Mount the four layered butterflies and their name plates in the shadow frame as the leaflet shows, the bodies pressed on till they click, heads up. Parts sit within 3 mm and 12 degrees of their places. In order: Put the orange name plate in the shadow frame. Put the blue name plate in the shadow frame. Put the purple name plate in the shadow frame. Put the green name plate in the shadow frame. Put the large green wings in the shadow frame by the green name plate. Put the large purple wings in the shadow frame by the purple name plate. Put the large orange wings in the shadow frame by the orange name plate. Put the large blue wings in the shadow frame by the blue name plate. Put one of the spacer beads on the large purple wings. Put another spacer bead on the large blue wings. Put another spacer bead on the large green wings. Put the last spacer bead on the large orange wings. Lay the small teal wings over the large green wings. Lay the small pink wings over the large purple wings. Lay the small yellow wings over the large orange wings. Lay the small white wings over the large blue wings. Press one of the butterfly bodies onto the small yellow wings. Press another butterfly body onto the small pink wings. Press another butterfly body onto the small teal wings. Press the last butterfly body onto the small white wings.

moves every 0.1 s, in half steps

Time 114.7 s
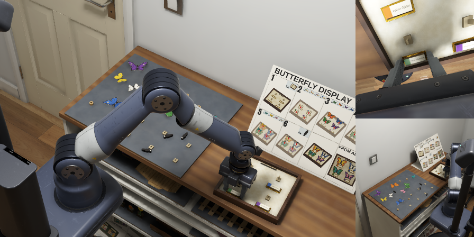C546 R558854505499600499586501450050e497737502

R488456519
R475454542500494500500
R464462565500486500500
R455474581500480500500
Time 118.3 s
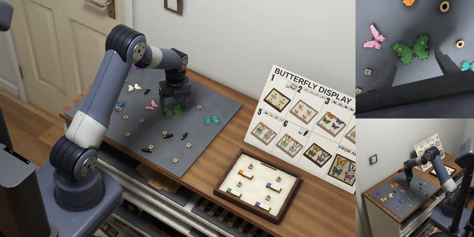C546 R509852600500600500595500531081e471737549

R500522494
R501524496
R501520498
R499512497
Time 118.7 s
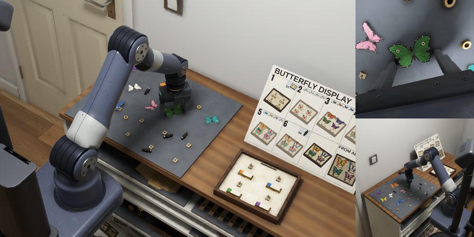C546 R509858599500600500595500531081e472739551

R499504497
hold
R500500500500500500497
R500500500500500500497
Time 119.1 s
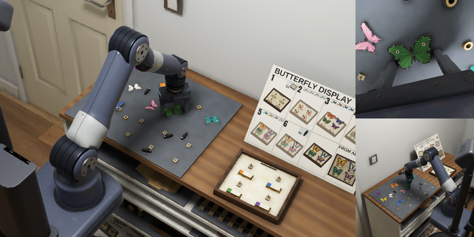C546 R509858599500600500595500531078e472739551

R499498497502500501497
hold
R501498498500500500497
hold
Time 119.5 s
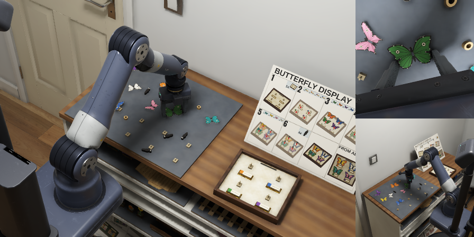C546 R509858599500600500595500531072e472739551

R499498497500500500497
R499498497
R501498498500500500497
hold
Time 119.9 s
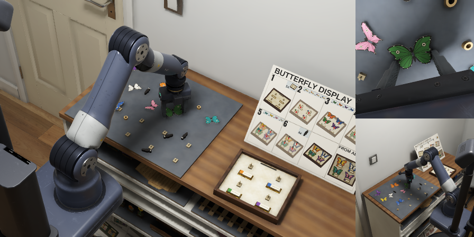C546 R509858599500600500595500531070e472739551

R499500497500500500497
R498500499501500498497
R498498499501500498497
R499498497500500500497
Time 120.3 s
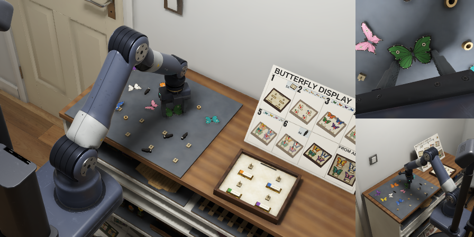C546 R509858599500600500595500531069e472739551

R501498498500500500497
R501498498500500500497
R501490498500500500497
R501478498500500500497
R504462491502500501497
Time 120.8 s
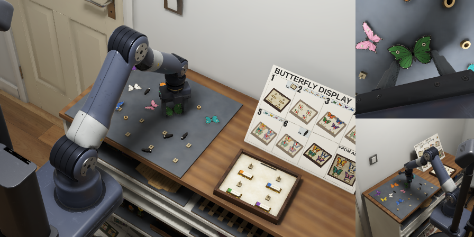C546 R509856599500600500595500531069e472738550

R511448478502504501500
R526446455500510500500
R539452434497516501500
R548466420499522502500
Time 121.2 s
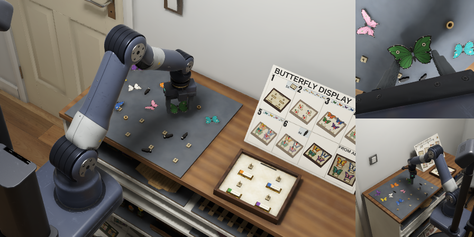C546 R514845590500600500597500524069e471732541

R551480415500524500500
R554488412498526499500
R553492413498526499500
R554496412498526499500
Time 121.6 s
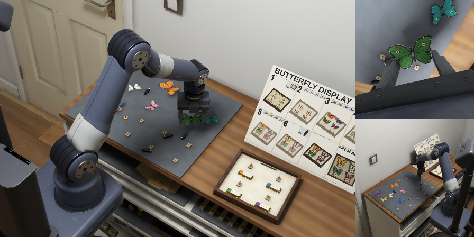C546 R526842571499600500600501505069e475728531

R554498412498526499500
R554500412500526500500
R554500412500526500500
R551500413498526499500
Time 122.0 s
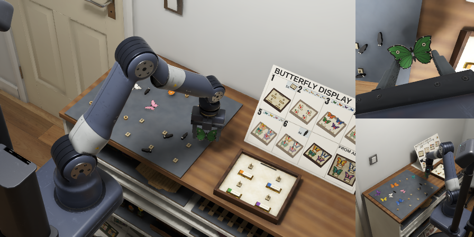C546 R537842552499600500599501485069e480728522

R553498413498526499500
R553498413498526499500
R554500412498526499500
R551502413498524499500
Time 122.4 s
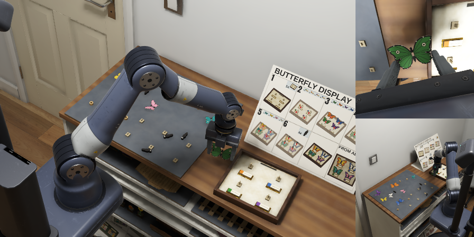C546 R548842535499600499595501467069e486730514

R553504415500524500500
R548510422500520500500
R539514434498514499500
R528518455498508499500
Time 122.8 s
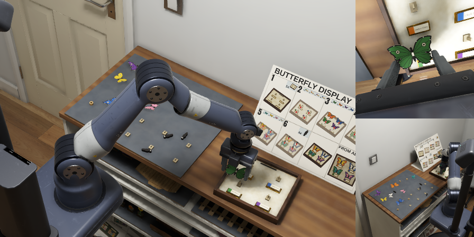C546 R560844515499600499588501452069e493734507

R517522472500504500500
R507520488
R500512496498500499497
R498506499498500499497
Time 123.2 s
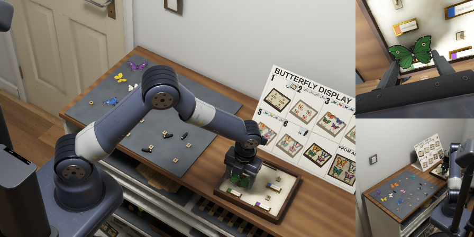C546 R562849511498600499587501450069e497737505

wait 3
R498498499500500500497
R498498499500500500497
hold
R500498500501500498497
R500498500501500498497
